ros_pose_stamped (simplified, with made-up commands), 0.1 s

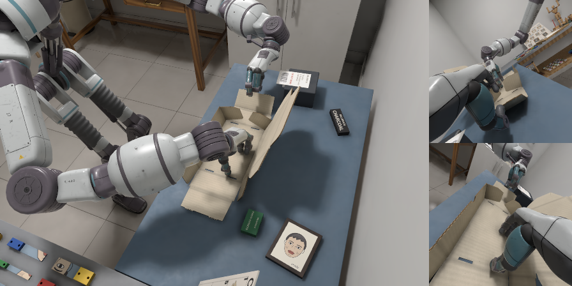R 722 -144 23, 8 0 -100, 14 99 1, 75, tips 21 10 154, 30 105 155, 6 105 154. L 689 124 55, 4 -52 -85, 0 86 -52, 23, tips 24 -29 129, 25 -91 135, 9 -54 93. Base. Camera 973 -712 881, -31 55 -78, 91 40 -8
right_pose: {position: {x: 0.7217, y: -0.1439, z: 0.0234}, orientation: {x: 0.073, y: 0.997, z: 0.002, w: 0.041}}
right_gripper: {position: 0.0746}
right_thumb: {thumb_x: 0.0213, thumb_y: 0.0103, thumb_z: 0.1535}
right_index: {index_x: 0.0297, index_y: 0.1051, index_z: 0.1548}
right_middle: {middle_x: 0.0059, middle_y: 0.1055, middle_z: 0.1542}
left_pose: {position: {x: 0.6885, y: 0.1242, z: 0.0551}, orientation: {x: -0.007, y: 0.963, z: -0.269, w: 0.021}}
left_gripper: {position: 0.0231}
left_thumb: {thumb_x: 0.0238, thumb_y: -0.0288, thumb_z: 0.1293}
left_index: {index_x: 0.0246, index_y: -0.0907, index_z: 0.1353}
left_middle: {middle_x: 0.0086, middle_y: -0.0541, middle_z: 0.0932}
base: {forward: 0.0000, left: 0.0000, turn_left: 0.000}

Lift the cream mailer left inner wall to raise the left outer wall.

right_pose: {position: {x: 0.7219, y: -0.1456, z: -0.0026}, orientation: {x: 0.080, y: 0.996, z: 0.003, w: 0.039}}
right_gripper: {position: 0.0599}
right_thumb: {thumb_x: 0.0292, thumb_y: 0.0208, thumb_z: 0.1534}
right_index: {index_x: 0.0288, index_y: 0.1027, index_z: 0.1554}
right_middle: {middle_x: 0.0060, middle_y: 0.1049, middle_z: 0.1542}
left_pose: {position: {x: 0.6914, y: 0.1107, z: 0.0423}, orientation: {x: -0.013, y: 0.960, z: -0.279, w: 0.015}}
left_gripper: {position: 0.0351}
left_thumb: {thumb_x: 0.0228, thumb_y: -0.0179, thumb_z: 0.1463}
left_index: {index_x: 0.0226, index_y: -0.0977, index_z: 0.1453}
left_middle: {middle_x: 0.0086, middle_y: -0.0541, middle_z: 0.0934}
